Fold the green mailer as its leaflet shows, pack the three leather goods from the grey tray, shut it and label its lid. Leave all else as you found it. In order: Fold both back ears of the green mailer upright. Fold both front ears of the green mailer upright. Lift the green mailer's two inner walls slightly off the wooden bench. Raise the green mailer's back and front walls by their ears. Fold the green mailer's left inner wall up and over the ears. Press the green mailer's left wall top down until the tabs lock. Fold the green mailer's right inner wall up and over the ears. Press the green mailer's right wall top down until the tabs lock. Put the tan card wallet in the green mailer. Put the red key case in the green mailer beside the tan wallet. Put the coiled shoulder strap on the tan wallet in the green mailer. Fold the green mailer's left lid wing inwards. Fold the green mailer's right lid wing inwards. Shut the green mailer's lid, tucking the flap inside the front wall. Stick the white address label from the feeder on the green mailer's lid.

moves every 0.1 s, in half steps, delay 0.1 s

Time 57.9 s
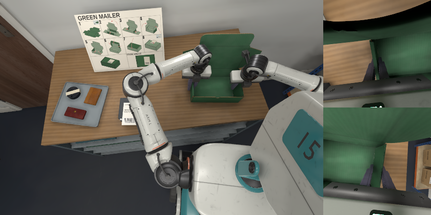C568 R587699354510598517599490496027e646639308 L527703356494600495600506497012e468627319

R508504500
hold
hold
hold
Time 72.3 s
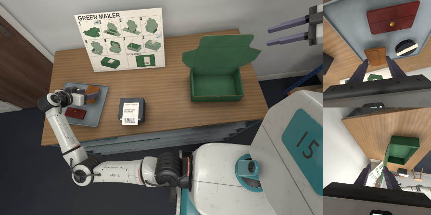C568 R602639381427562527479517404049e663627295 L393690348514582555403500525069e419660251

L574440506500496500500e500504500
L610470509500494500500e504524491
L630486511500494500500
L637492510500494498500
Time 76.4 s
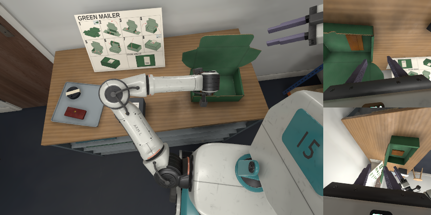C568 R602639380426562527479516404049e663627295 L516675354485582555404501473076e451612300

L367512470500470502500e420538440
L370512469500470502497
L370510467500470502500
L370510467500470502500
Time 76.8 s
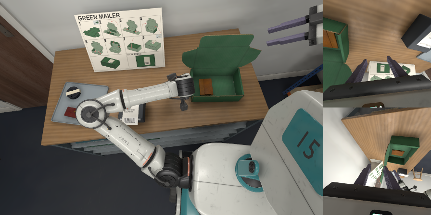C568 R602639380426562527479517404049e663627295 L488677348473582551412501453076e433623286

L370510467500470502500
L370510467500470502500
L370510467500470502500
L370510467499470504500
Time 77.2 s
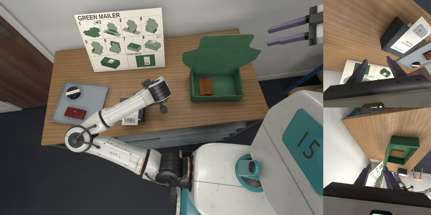C568 R602639380426562527479516404049e663627295 L460679341464582544424501435073e422641270

L370510467499470504500
L370510465500472502500
L370510465500472502500
L370510465499470504500
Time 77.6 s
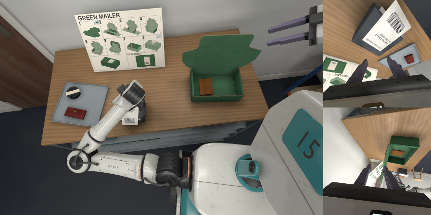C568 R602639380426562527479516404049e663627295 L432681334456582535439501421073e419657255

L370508467499470504500
L370508465500470502500
L370508465500470502500
L370508465499470504500
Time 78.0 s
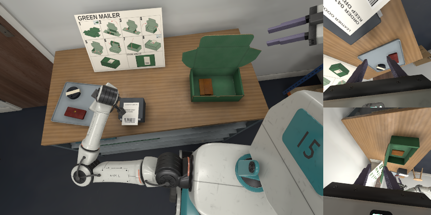C568 R602639380426562527479517404049e663627295 L408683328450583526455501411073e420662249

L370508465499472504500
L380508467499474504500
L425504479501482504500
L471500494
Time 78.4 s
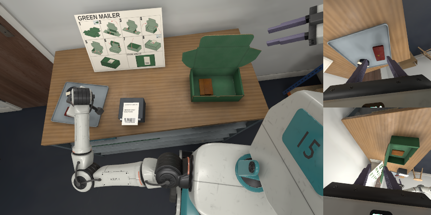C568 R602639380427562527479517404049e663627295 L381685321446583514475500403073e420663245

L494496501
L498498500500500502500
L498504502
L487526504
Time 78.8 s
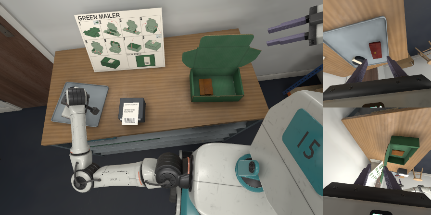C568 R602639380427562527479517404049e663627295 L377685320444582513478500403073e420663245

L477550506
L477554506e503514493
L481546502
L485540503
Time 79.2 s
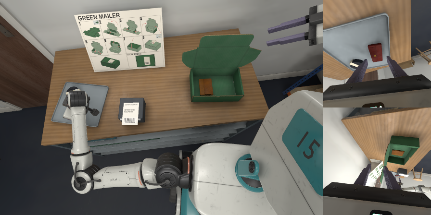C568 R602639380427562527479517404049e663627295 L373694322444582513478500403073e421665243

L487538502
L494522501
hold
hold
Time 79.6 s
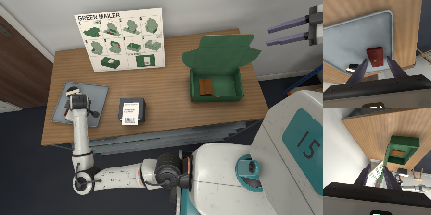C568 R602639380427562527479517404049e663627295 L371701322444582513478500403073e421665242

L500500500500500500465
hold
hold
hold
hold
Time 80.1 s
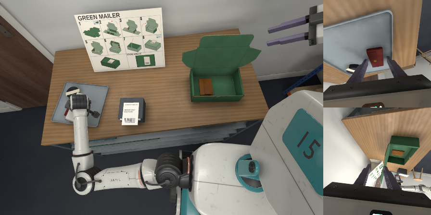C568 R602639380427562527479517404049e663627295 L371701322444582513478500403051e421665242

hold
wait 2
L500462500
L502422502
L513406505500504500500
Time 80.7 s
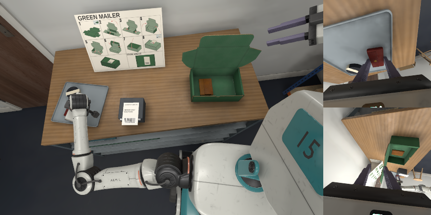C568 R602639380427562527479517404049e663627295 L371695322444582513477500403051e420663244

L531414508500508500500e495484526
L572440520500518500500e498498520
L610468531500528500500
L629486537498534502500
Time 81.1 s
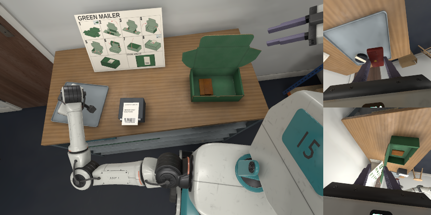C568 R602639380427562527479516404049e663627295 L382679325446582519468501405051e420662247

L635496538498536500500
L635498538498536498500
L636498536499536496500e497488528
L638498537500536498500
